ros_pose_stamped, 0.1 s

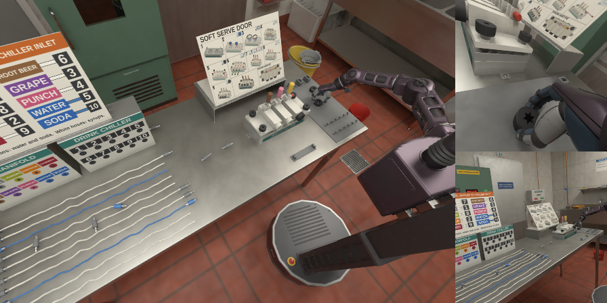R 597 -106 845, -20 16 -97, 65 76 -1, 34, tips 13 16 104, 20 61 105, 5 62 105, -8 34 50, -18 33 45. Base. Camera -60 638 1703, 48 -18 -86, -29 -96 4
pose: {position: {x: 0.5972, y: -0.1061, z: 0.8453}, orientation: {x: -0.345, y: -0.930, z: -0.042, w: 0.123}}
gripper: {position: 0.0335}
thumb: {thumb_x: 0.0129, thumb_y: 0.0157, thumb_z: 0.1044}
index: {index_x: 0.0203, index_y: 0.0614, index_z: 0.1051}
middle: {middle_x: 0.0053, middle_y: 0.0623, middle_z: 0.1053}
ring: {ring_x: -0.0083, ring_y: 0.0340, ring_z: 0.0497}
little: {little_x: -0.0178, little_y: 0.0332, little_z: 0.0450}
base: {forward: 0.0000, left: 0.0000, turn_left: 0.000}

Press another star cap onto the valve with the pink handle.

pose: {position: {x: 0.5972, y: -0.1056, z: 0.8749}, orientation: {x: -0.343, y: -0.931, z: -0.042, w: 0.121}}
gripper: {position: 0.0189}
thumb: {thumb_x: 0.0160, thumb_y: 0.0495, thumb_z: 0.0922}
index: {index_x: 0.0180, index_y: 0.0436, index_z: 0.1002}
middle: {middle_x: 0.0048, middle_y: 0.0444, middle_z: 0.0991}
ring: {ring_x: -0.0083, ring_y: 0.0350, ring_z: 0.0479}
little: {little_x: -0.0179, little_y: 0.0342, little_z: 0.0431}
